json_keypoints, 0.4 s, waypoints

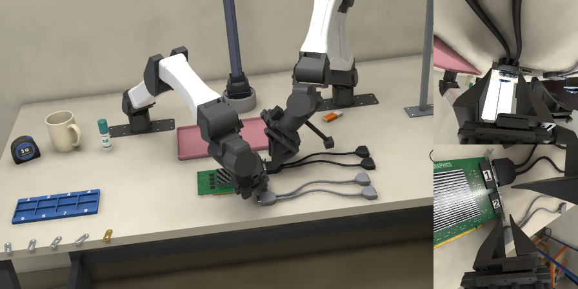R 441 11 32, -14 52 -84, 6 85 52, 16. L 363 51 33, -1 -72 -70, 100 -3 1, 53. Camera 1704 -109 916, -85 1 -52, 8 99 -10
{"right": {"points": [458.6, -52.3, 133.1, 440.4, -4.6, 23.0, 442.6, 25.9, 41.7]}, "left": {"points": [364.6, 137.1, 117.0, 399.4, 50.2, 33.6, 326.3, 52.0, 33.2]}}

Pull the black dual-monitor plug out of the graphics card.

{"right": {"points": [459.7, -49.7, 119.8, 441.1, -1.6, 9.9, 443.3, 28.9, 28.8]}, "left": {"points": [364.5, 133.1, 104.2, 397.6, 46.2, 20.7, 327.5, 48.1, 20.4]}}
